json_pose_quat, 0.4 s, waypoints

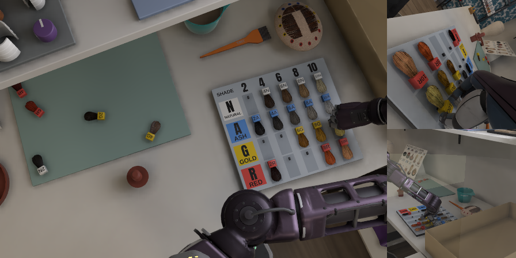R 33 -550 41, 30 -18 -94, 52 85 1, 7, tips 13 26 104, 13 54 105, 6 38 52, -9 36 47, -18 35 43. Base. Camera 128 -84 1130, 15 -17 -97, -75 -66 0
{"arm": {"position": [0.033, -0.550, 0.041], "rotation": [0.173, 0.269, 0.947, -0.044], "gripper": 0.007, "thumb": [0.013, 0.026, 0.104], "index": [0.013, 0.054, 0.105], "middle": [0.006, 0.038, 0.052], "ring": [-0.009, 0.036, 0.047], "little": [-0.018, 0.035, 0.043]}, "base": [0.000, 0.000, 0.000]}

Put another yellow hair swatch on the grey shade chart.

{"arm": {"position": [0.034, -0.551, 0.035], "rotation": [0.160, 0.270, 0.949, -0.034], "gripper": 0.000, "thumb": [0.014, 0.036, 0.102], "index": [0.015, 0.044, 0.102], "ring": [-0.009, 0.036, 0.046], "little": [-0.018, 0.034, 0.044]}}
